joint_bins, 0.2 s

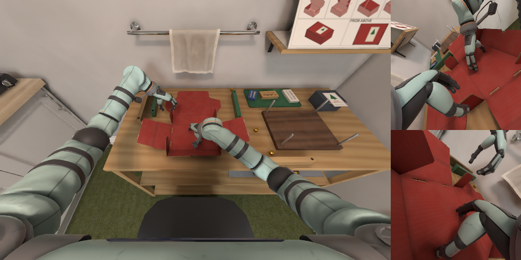R joints 35 16 -43 95 41 -80 47, 475 1 13, 3 2 -100, 85 53 3, 81, tips 13 -8 102, 18 89 104, 4 86 106. L joints 56 26 -20 60 104 -103 -30, 577 139 109, 0 -1 -100, -12 99 -1, 37, tips 13 -13 105, 18 -62 105, 3 -63 105. Torso joints 286. Base. Head 0 50. Camera 107 0 584, 58 0 -82, 0 -100 0

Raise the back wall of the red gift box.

128 128 128 128 128 128 128 255 128 128 128 128 128 128 128 130 128 131 124 127 116 126 129 117 107 128 128 129 128 124 129 128 126 129 128 128 128 128 128 128
